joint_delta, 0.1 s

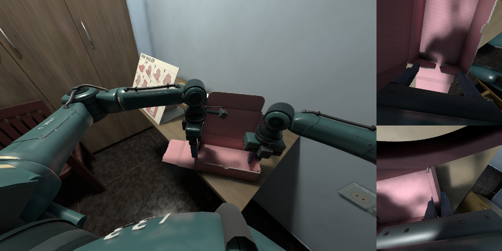R joints 82 38 -88 105 83 -89 63, 439 -135 29, 0 0 -100, 7 -100 0, 9. L joints 84 32 -82 106 88 -91 -13, 423 78 74, 0 -8 -100, -100 -6 0, 93. Torso joints 368. Base. Camera 108 24 439, 73 21 -65, 28 -96 0

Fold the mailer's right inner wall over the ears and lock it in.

R489500496493491511493495 L488497489494490508497502 T499 B500500500
